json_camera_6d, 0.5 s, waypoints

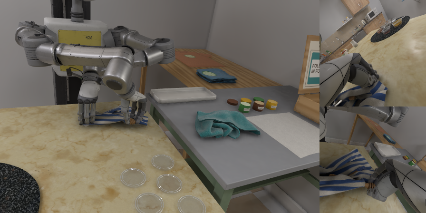R -109 49 901, -13 89 44, 53 -31 79, 16, tips 16 34 134, 25 64 136, 6 67 136, -11 58 131. L -280 53 892, -9 95 28, -20 -30 93, 0, tips 19 -52 133, 28 -56 136, 6 -52 133, -11 -52 132. Base. Camera 1245, 13 -89 -44
{"right": {"position": [-0.109, 0.049, 0.901], "rotation": [-0.837, -0.334, 0.433, 0.531, -0.313, 0.787], "gripper": 0.016, "thumb": [0.016, 0.034, 0.134], "index": [0.025, 0.064, 0.136], "middle": [0.006, 0.067, 0.136], "ring": [-0.011, 0.058, 0.131]}, "left": {"position": [-0.280, 0.053, 0.892], "rotation": [-0.976, -0.032, -0.216, -0.197, -0.298, 0.934], "gripper": 0.000, "thumb": [0.019, -0.052, 0.133], "index": [0.028, -0.056, 0.136], "middle": [0.006, -0.052, 0.133], "ring": [-0.011, -0.052, 0.132]}, "base": [0.000, 0.000, 0.000]}

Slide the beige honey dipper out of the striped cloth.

{"right": {"position": [-0.096, 0.050, 0.900], "rotation": [-0.820, -0.343, 0.458, 0.558, -0.300, 0.774], "gripper": 0.001, "thumb": [0.019, 0.058, 0.126], "index": [0.023, 0.049, 0.131], "middle": [0.006, 0.057, 0.133], "ring": [-0.011, 0.057, 0.131]}, "left": {"position": [-0.281, 0.059, 0.895], "rotation": [-0.976, -0.029, -0.216, -0.197, -0.306, 0.932], "gripper": 0.000, "thumb": [0.020, -0.064, 0.128], "index": [0.022, -0.042, 0.130], "middle": [0.006, -0.051, 0.132], "ring": [-0.011, -0.051, 0.131]}, "base": [0.000, 0.000, 0.000]}
